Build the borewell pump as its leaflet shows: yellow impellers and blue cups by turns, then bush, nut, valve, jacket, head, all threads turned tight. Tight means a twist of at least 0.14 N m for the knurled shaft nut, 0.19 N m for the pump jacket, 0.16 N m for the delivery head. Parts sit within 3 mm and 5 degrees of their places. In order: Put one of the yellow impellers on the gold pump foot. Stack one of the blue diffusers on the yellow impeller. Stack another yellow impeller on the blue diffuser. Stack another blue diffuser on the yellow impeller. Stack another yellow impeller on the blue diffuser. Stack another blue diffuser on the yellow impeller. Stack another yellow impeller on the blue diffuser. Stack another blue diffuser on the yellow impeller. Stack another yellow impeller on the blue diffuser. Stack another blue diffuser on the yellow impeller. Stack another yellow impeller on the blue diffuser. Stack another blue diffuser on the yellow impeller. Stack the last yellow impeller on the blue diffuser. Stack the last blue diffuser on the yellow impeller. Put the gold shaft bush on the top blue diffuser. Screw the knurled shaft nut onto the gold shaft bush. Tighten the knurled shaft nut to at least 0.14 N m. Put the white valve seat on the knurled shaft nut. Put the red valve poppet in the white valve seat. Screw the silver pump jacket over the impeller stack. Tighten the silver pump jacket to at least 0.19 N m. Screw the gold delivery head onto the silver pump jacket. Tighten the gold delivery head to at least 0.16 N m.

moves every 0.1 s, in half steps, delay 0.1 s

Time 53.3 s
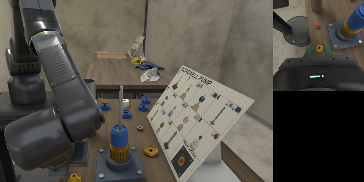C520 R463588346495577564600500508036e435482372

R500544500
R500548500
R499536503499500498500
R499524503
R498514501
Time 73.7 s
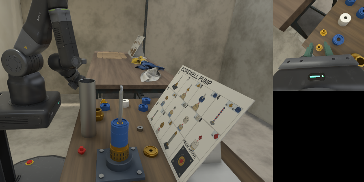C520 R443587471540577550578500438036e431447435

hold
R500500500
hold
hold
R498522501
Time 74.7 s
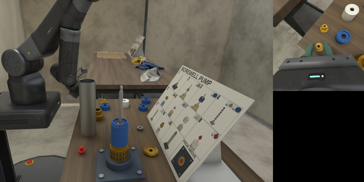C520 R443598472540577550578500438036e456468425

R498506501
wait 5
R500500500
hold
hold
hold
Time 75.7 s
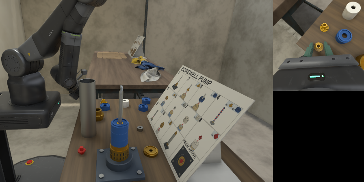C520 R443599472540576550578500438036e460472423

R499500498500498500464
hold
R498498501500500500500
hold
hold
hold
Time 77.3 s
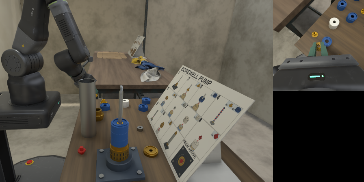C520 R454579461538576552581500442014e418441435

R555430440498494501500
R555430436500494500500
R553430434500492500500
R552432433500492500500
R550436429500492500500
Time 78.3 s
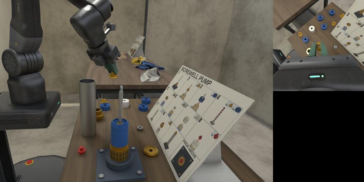C520 R482543424529577557589500454014e405438431

R528458405499492498500
R527462403499492498500
R523466399500492500500
R517470398500494500500
R514476397500494500500
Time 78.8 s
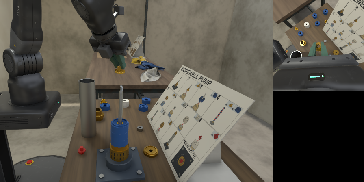C520 R490532397526577559592500460014e415442419

R512480397500494500500
R509486400500494500500
R506492410499496498500
R504506430499496498500
R501524460
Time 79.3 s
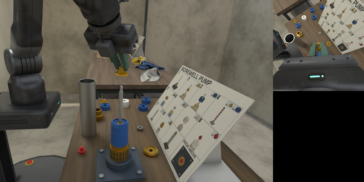C520 R493528369522576560594500465014e424452402

R501526486
R498514497
hold
hold
hold
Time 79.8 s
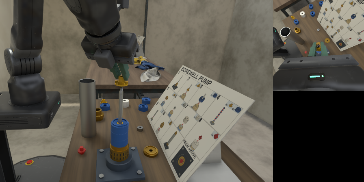C520 R494532363522576561594500466014e426455398

hold
hold
R498496504
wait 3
R498506501
R498514501
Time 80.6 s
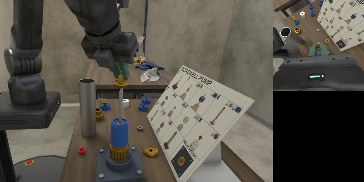C520 R494532363522577560594500466014e426455398

R499518503
R499520503
R497522502
R497526502
R498536501
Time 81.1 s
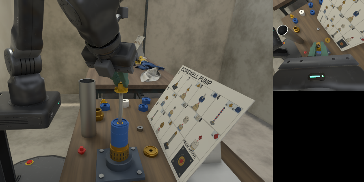C520 R493538363522577560594500466014e427456397

R499550503
R499562503
R497566502
R497564502
R499556503
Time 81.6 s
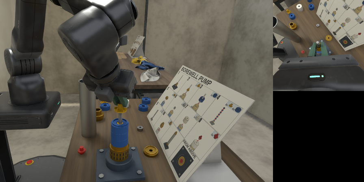C520 R493553363522576561594500466014e431460393

R499538503
R497522502
R497514502
R499510503
hold
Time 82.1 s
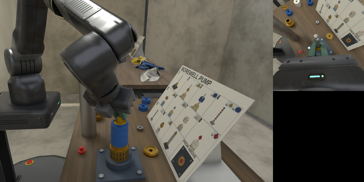C520 R493561363522576560594500466014e434464391

hold
R499504503500500500521
hold
hold
hold
hold
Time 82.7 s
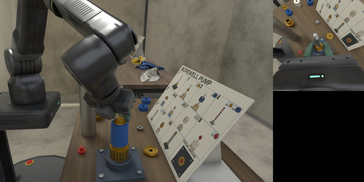C520 R494562364522576561594500466035e434464390

hold
R495486491
R488466477
R486442469500500500533
R487420471500502500500
R492406491
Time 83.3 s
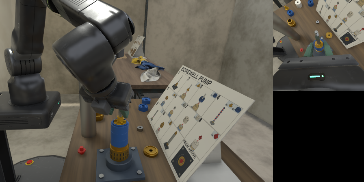C520 R492556359522576561594500466035e432463390

R502402522500504500500
R514412557500506500500
R520432582500506500500
R521454595500504500500
R523474603500506500500
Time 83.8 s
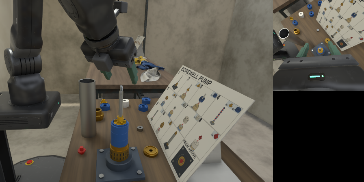C520 R494533368525577559592500462068e425453401

R524490607500506500500
R524502607500506500500
R523512606500506500500
R524520605500506500500
R523528603500508500500
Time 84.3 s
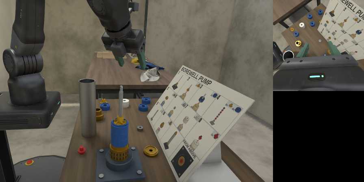C520 R501531396528577558590500457068e420445417

R522536601502508499500
R521542600501506497500
R521548595499506498500
R520554593500508500500
R519558592500508500500
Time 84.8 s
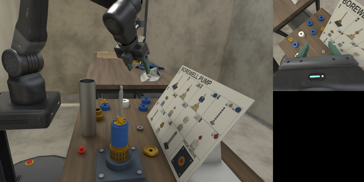C520 R507542423532577556587500451068e421443427

R519560589500506500500
R518564587500506500500
R518566583500506500500
R517568581500506500500
R518572578500506500500
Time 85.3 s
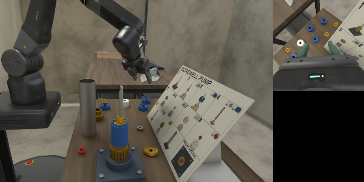C520 R513559447535577554584500446068e430446435

R516578575499506498500
R513580563499506498500
R508580547502504499500
R505572527502504499500
R502558511
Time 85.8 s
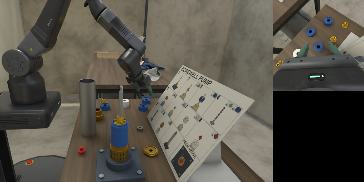C520 R517581465537577552581500441068e445456443

R498538501
R497516499
hold
hold
hold
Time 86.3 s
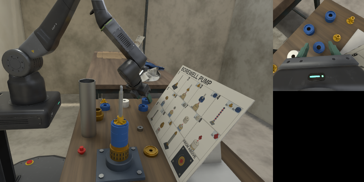C520 R517590467538577552580500440068e451461443

hold
R499500498
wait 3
R498518501
R498536501
R500544500
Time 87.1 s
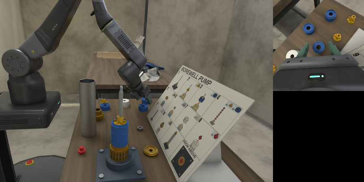C520 R517593466538577552580500441068e453462443

R497540499
R497530499
R498516501
hold
hold
